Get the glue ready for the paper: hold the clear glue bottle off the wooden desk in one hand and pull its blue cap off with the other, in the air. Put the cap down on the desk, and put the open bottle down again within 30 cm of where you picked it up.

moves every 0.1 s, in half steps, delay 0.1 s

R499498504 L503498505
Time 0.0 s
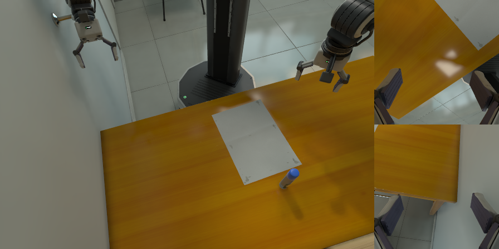C559 R416632392523562425410484459096e420528462 L583643367500600500413500550096e643574416

R510502503501502498500 L499504498499500504500
R529508500503502497500 L494514486497498512500
R545510482506504493500 L491526468492496521500
R553506455509506490500 L487538450489496530500
R545494430510508488500 L487544436482496532500
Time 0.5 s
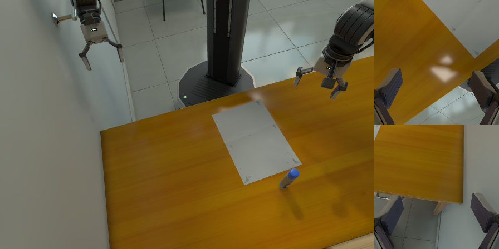C559 R422634389523563426409488461096e426528459 L582648362490599497413493549096e643574415

R529484415507508490500 L488540426477494529500
R510478409507506492500 L489534422470496525500
R499474410504504493500 L492530421464498523500
R494472419504504495500 L495526426461500520500
R494476434501504496500 L497524432460502515500
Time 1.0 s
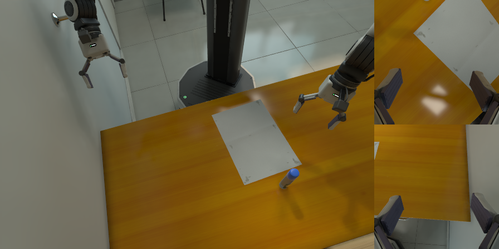C559 R428630367525567430406498465096e438533452 L579658342468592475415484549096e636564408

R494480450501502498500 L493522440461504512500
R491486466501502498500 L489522445460504509500
R493490481 L484520456462506508500
R495494494 L480520469465508504500
L482516482472508502500
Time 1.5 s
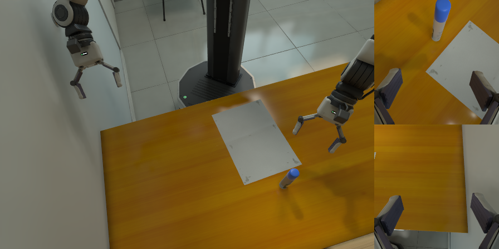C559 R427627356525567430406500467096e438538449 L577665327459576450418493557096e625561398

L486512492479506502500
L490506499487504502500
hold
hold
hold
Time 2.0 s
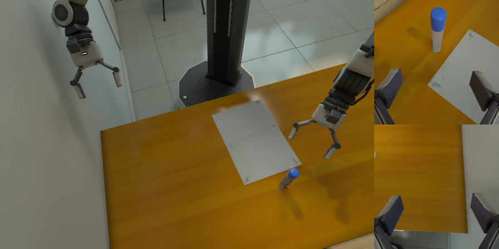C559 R427627356524567430406500467096e438538449 L574668324456568442420499560096e618563392

hold
hold
R500498506 L498494508
L498492508
hold
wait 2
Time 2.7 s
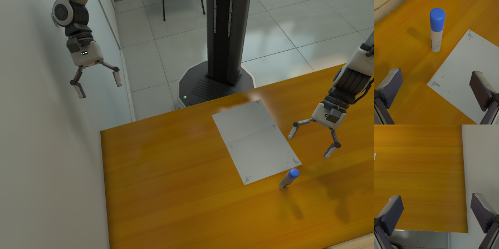C559 R427627356524567430406500467096e438538449 L574667325456568442420499560096e619563393

L492508493498500499466
L484520483
L475536470
L468544461
L463552456
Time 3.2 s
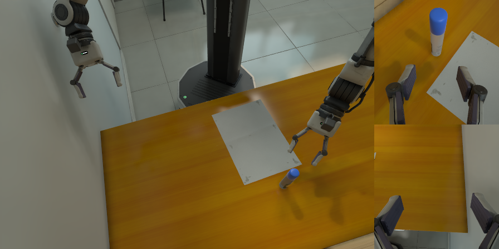C559 R427627356524567430406500467096e438538449 L571673320456568442420500561062e609564387

L463552456
L466548459
L471542464
L479530473
L485520481
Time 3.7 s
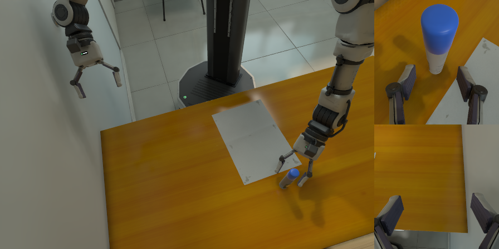C559 R427627356524567430406500467096e438538449 L562686309455568442421500561062e586577378

L493508490
hold
hold
L499496504498500499460
L499496504498500499460
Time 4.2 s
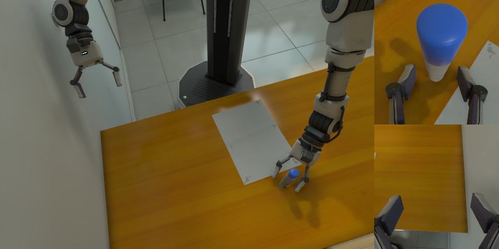C559 R427626356524567430406500467096e438538449 L561688307456568442420500560062e582582377

L499498504501500498460
L501496502500500500460
L499496502500500500490
L499498502500500500490
L499496504500500500490
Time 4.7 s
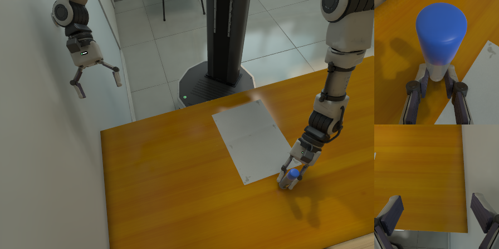C559 R427627356524567430406500467096e438538449 L561688307456568442420500561024e582582377

hold
hold
hold
hold
hold
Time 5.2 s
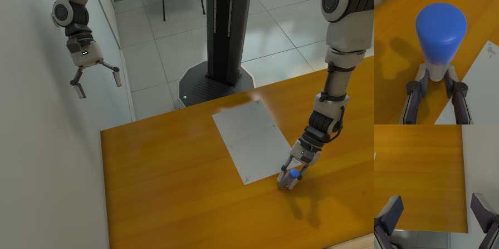C559 R427627356524567430406500467096e438538449 L561688307456568442420500561024e582581377

L497474503
L490450505
L464432515500504500500
L435432523500510500500
L409444527500516500500
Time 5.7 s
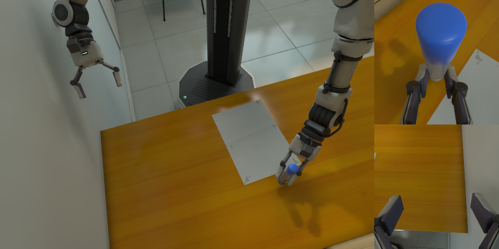C559 R427626356524567430406500467096e438538449 L556679308455568442421500562024e584574377

L391460531500520500500
L384474533500524500500
L384482535500524500500
L385488537499526502500
L385490537499524502500
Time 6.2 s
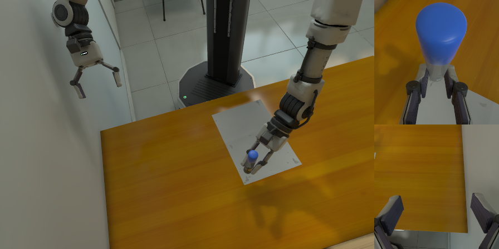C559 R427627356524567430406500467096e438538449 L529671315446569451434501575024e571564377

L382490539499526502500
L385488537500524500500
L386488535500524500500
L384490535499524502500
L383490537499526502500
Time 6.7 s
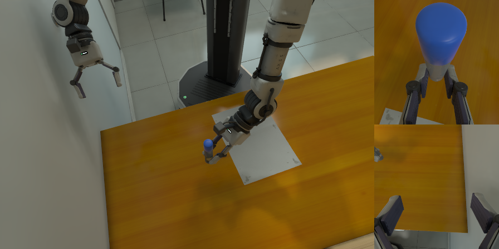C559 R427627356524567430406500467096e438538449 L500669323437569464451501587024e550562378

L386490535499526502500
L386490535500524500500
L385490537500524500500
L385488537499524502500
L386488535499524502500
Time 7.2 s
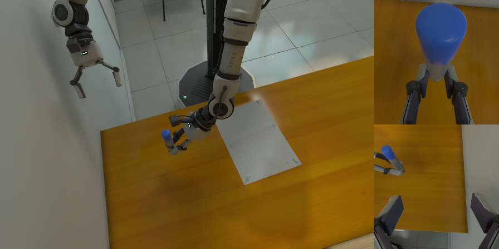C559 R427627356524567430406500467096e438538449 L470667332431569478471501596024e530564384

L386490535499524502500
L388490534499522502500
L397492532499518502500
L411490528499512502500
L431492522499508502500
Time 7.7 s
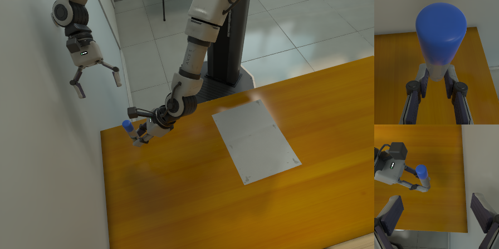C559 R427627356524567430406500467096e438538449 L442665340427568492489500599024e515572391

L454494516
L477494508
hold
hold
hold
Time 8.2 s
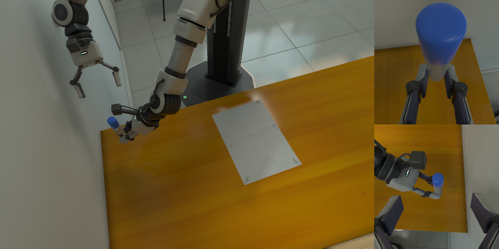C559 R427627356524567430406500467096e438537449 L433665342427568493492501600024e509577395

hold
hold
L505500504
hold
hold
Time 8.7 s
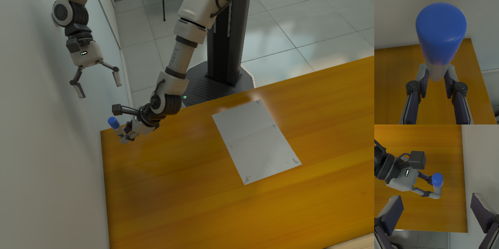C559 R427627356524567430406500467096e438538449 L433665342427568493491500600024e510577395

L503496505
hold
hold
R504510493500500500460
R510524480500500500460
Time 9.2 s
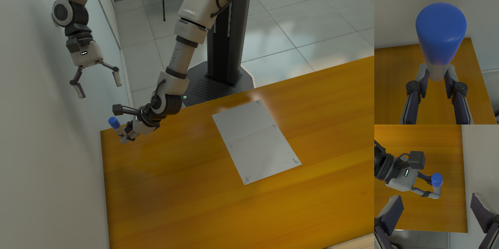C559 R427627356524567430406500467096e438538449 L433665342427568493491500600024e510577395

R514540465500500500460
R517548457498500499472
R517550457 L503498503
R515544463
R513532470
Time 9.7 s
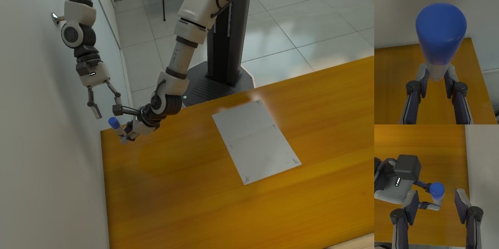C559 R430638346525567430406501467055e438551444 L433665342427568493491500600024e510577395

R508522479
R505510491
hold
hold
R503498505499500502460
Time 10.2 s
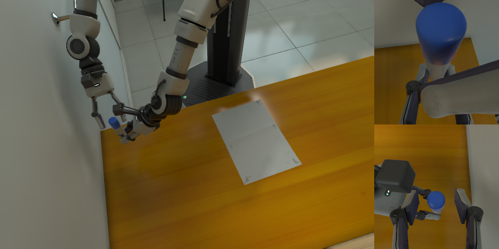C559 R432642342525567430406500467055e438559442 L434665342427568493491500600024e510577395

R503498505499500502460
R501498504500500500460
R500498506500500500460
R500498506500500500475
hold
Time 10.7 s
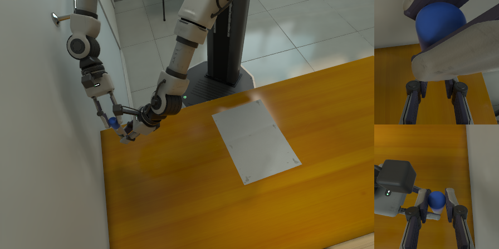C559 R432642342525567430406500467025e438559442 L433665342427568493492500600024e510577395

R501498504
hold
hold
R501496504
R501492504
R501488504
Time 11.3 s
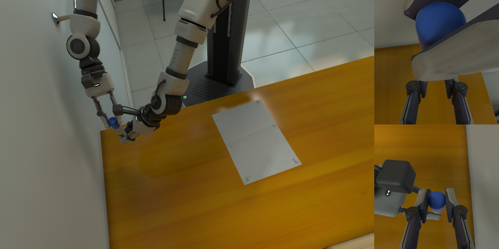C559 R432642342525567430406500467025e438559442 L433665342427568493491500600024e510577395

R502486507
R500482506
R500480506 L503504505501500498500
R500476506
R502484507
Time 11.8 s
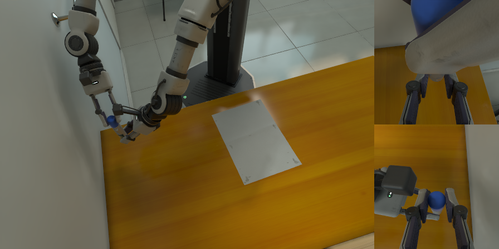C559 R431639342524567430406500467025e438558442 L434665342427568494492500600024e510577395

R503486505
R503488505
R501490504
R501494504
R501496504
